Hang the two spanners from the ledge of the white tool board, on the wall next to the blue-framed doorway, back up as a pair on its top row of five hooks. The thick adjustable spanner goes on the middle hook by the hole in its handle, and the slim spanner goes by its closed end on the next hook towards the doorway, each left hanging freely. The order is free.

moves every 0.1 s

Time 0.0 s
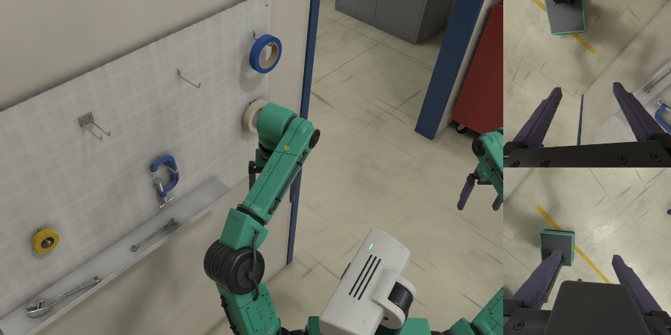C546 R648746455500600500600500499080e649709384 L514719439500600500400500502080e493695377

R499499498 L499500499
L495507501499503500500
L488519505497507501500e483510511
L480530510496512502500e473519519
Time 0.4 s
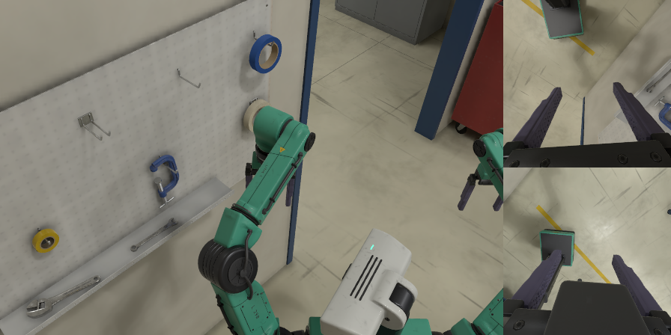C546 R649746455500600500600500499080e649709384 L511725441498600497400499509080e490697379

L474538514495515502500e471524522
L472542516494516502500
L472543516494517502500
L473542514494517502500
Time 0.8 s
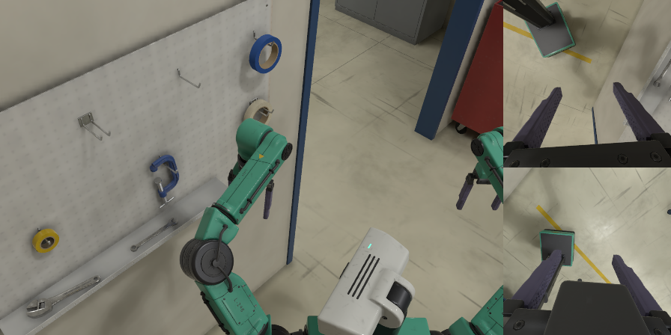C546 R648746455500600500600500499080e649709384 L498744448494599488406498534080e479707388

L474541513495517503497
L472540514495517504500e496514515
L470538515494517505493
L469535515494516507500
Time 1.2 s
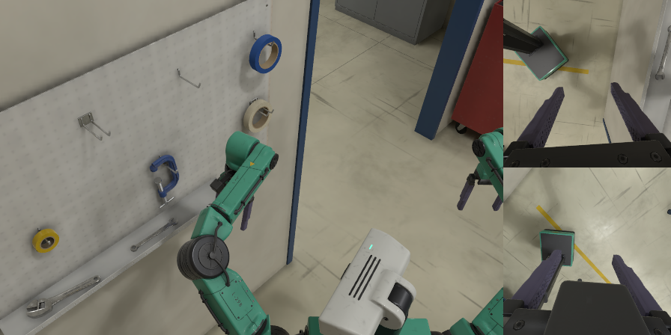C546 R648745455500600500600500499080e649709384 L485762455484597481418498558073e476714394

R500500500 L469533515494516508495
L468529514495516509500
L468526512495515510493
L468522511495515511500e506509512
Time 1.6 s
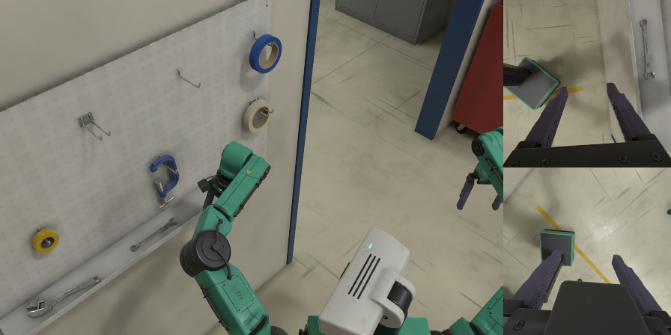C546 R648746455500600500600500499080e649709384 L473774461469592478432495574061e476721400

L468518511496514512492e505509511
L469515512496514513500e502512510
L469513512496514513493e499516510
L468512512496513513500e496520508
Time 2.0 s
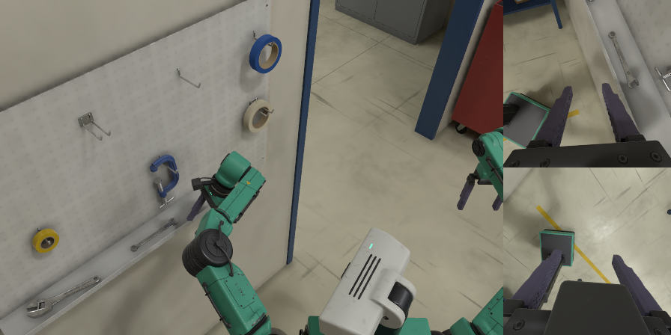C546 R649746455500600500600500499080e649709384 L457782467446582480454491588046e477726405

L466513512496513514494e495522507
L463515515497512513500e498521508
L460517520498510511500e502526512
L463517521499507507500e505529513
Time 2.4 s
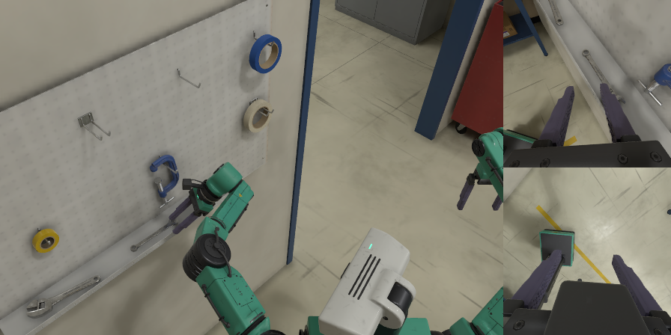C546 R648746455500600500600500499080e649709384 L441790474431570485470491595040e476736408

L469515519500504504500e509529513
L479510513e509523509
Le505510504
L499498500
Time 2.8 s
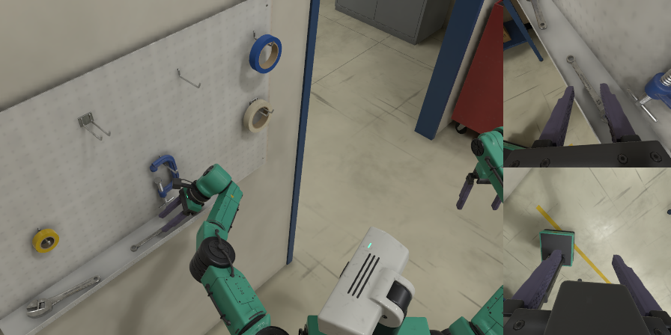C546 R648746456500600500600500499080e649709384 L433794479429569486472490596040e478745412

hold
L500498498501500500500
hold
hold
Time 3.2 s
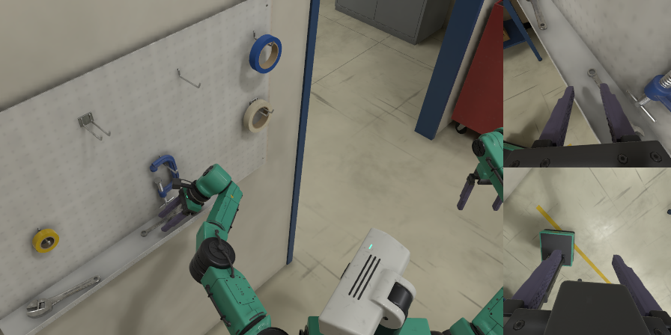C546 R648746455500600500600500499080e649709384 L433793479429569487472489595040e478745412

L493502502498506501460
L484504504496513502500
L481504504496516502500e485505490
L481504504496516502500
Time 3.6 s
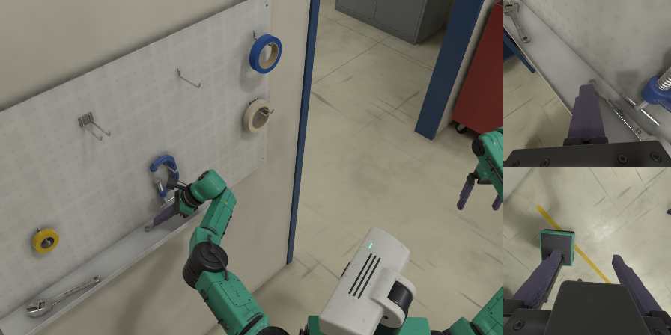C546 R648746455500600500600500499080e649709384 L427795482426567497491495599000e474746409

L482508504496516503500
L485513505496515503500
L492516504497510502500e495511496
L498517502499505501500e498513499
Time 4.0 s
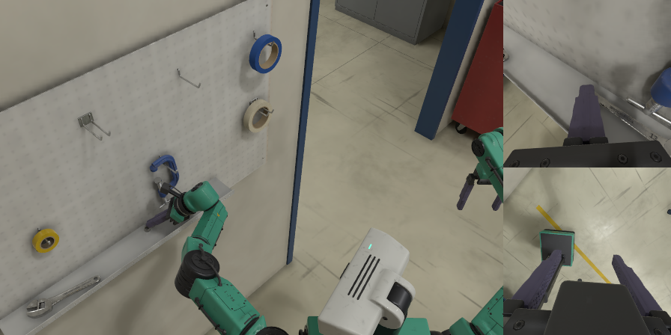C546 R648746455500600500600500499080e649709384 L421802484424564507509500600000e470749406

L500516500
L499513497
L497509489
L492507480
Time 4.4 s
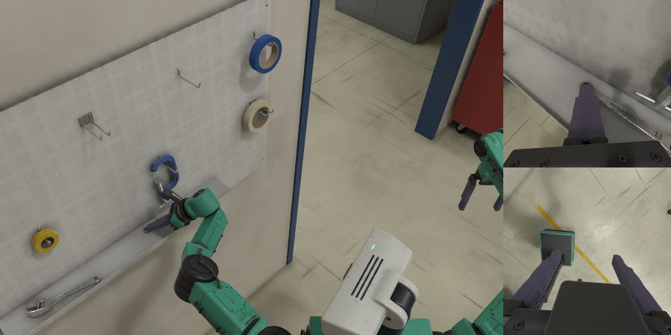C546 R649746455500600500600500499080e649709384 L421804481423563508510499600000e468751405

L487507474
L483507470
L481507468
L480507468
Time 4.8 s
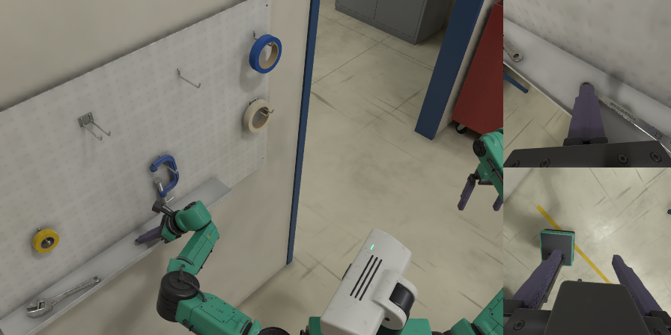C546 R649746455500600500600500499080e649709384 L415804469423563509510499599000e459751393

L478507469
L477508472
L474507473
L473507474
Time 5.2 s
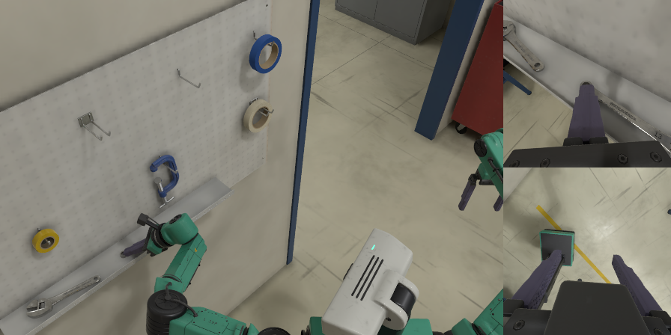C546 R649746455500600500600500499080e649709384 L406804459423563509511499599000e453752381

L475507477
L480505480
L487496487
L494485494499499498510
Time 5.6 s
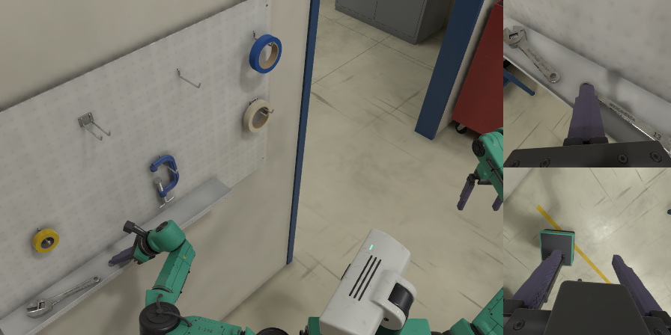C546 R648746455500600500600500499080e649709384 L399803452424564508510500599000e451753374

L502477500500496497509
L509476503502492495520
R503500498 L512482505503489494500
L514489506503487493521
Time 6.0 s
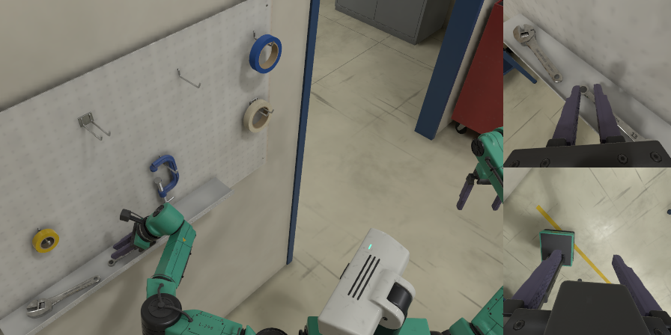C546 R648746455500600500600500499080e649709384 L403795454429570501497496600029e452751378

L514493506503486492500
L513495506504486491504
L513495506504486491500
L514495506504487492500
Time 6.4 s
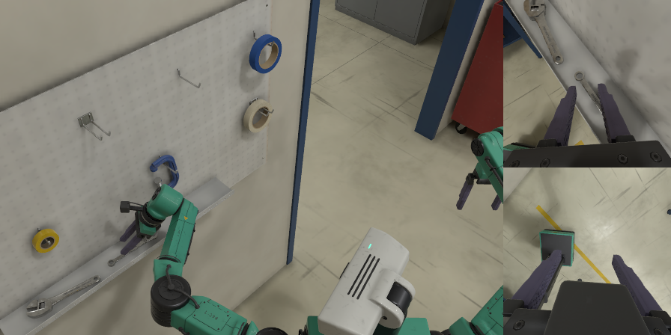C546 R648746455500600500600500499080e649709384 L408793458440579491475492597033e456748388

L514496506504487492500
L514496506504486492500
L514496506504487492500
L513496506503488493500
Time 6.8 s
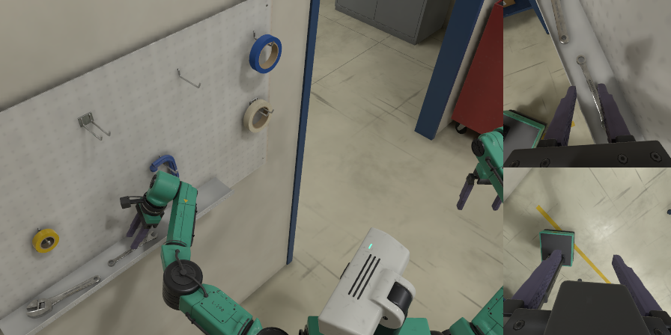C546 R648746455500600500600500499080e649709384 L414792461452587485455491589033e462746397

L508497503502493495500
hold
hold
hold
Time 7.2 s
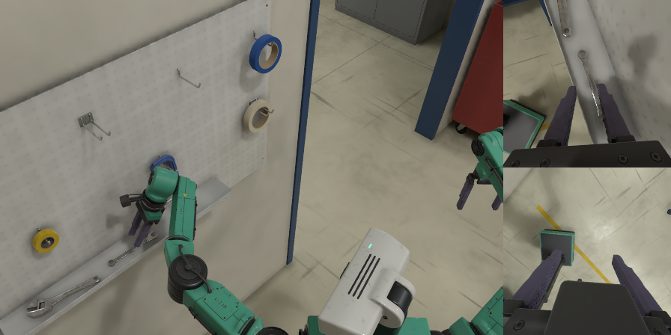C546 R648746455500600500600500499080e649709384 L415791462456588484451492587033e464745400

hold
hold
R501500499 L502499498
hold
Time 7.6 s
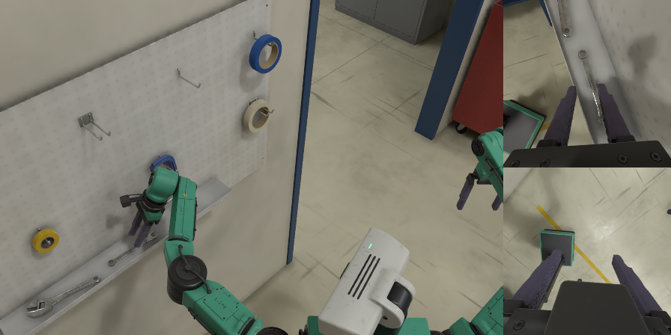C546 R648746455500600500600500499080e649709384 L416791462456588484451492587033e464745400

hold
hold
L497510501501502499503
L494521505502504498506
L493525508503505498500
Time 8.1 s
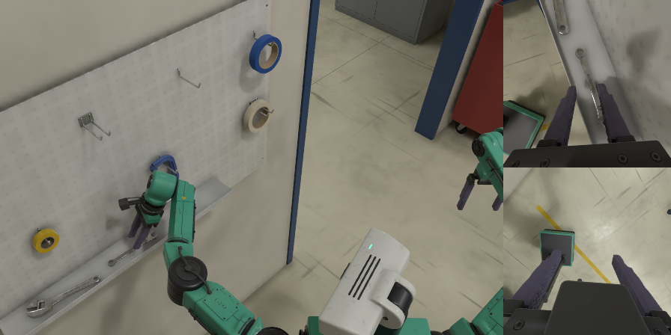C546 R648745455500600500600500499080e649709384 L414796463457589486454491588038e464747400

L494524508503505498500
L496520504
L499514501501502500479
L500507500
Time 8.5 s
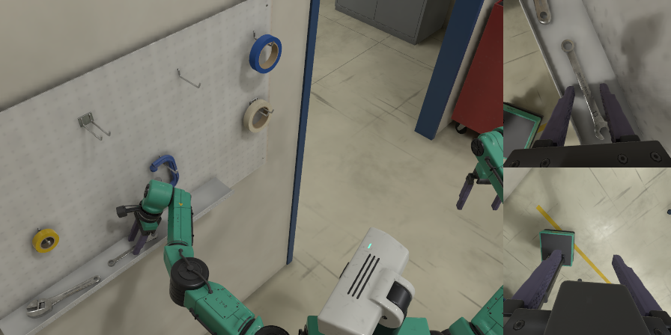C546 R648746455500600500600500499080e649709384 L412805466458590490458490590039e465751401

L501502498
hold
hold
hold
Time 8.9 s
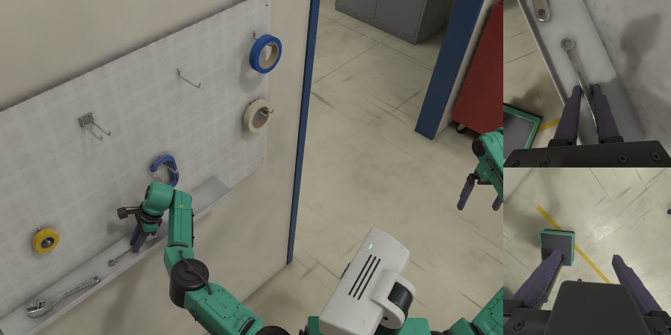C546 R648746455500600500600500499080e649709384 L412806466458590491458490590018e465751401

L500499499500500500482
hold
L500501499
hold
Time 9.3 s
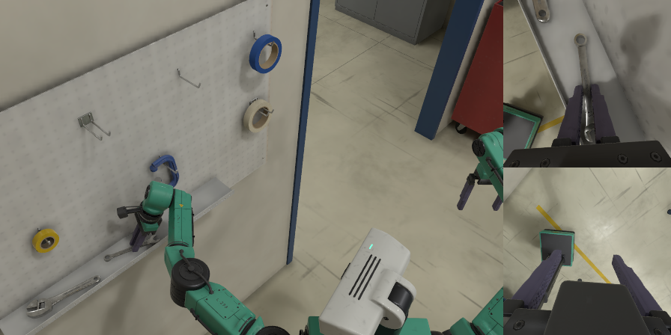C546 R648746455500600500600500499080e649709384 L412806466458590491458490590013e465751402

hold
hold
L500486499
L501472498
L507465491500501500500e492483487
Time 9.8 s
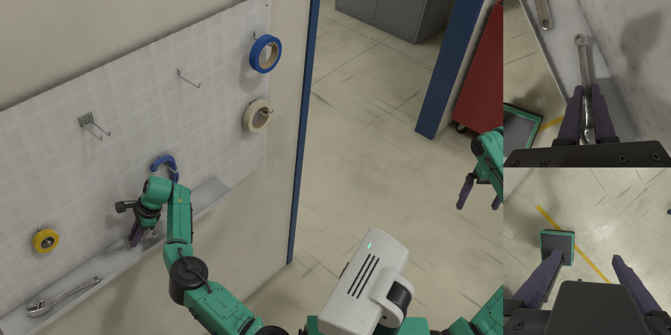C546 R648746456500600500600500499080e649709384 L412798466458590491459490591013e465749401

L515465482500502501500e482486473
L524472472500504502500e476496463
L532478467500506503500e478501461
L536481474499510504500
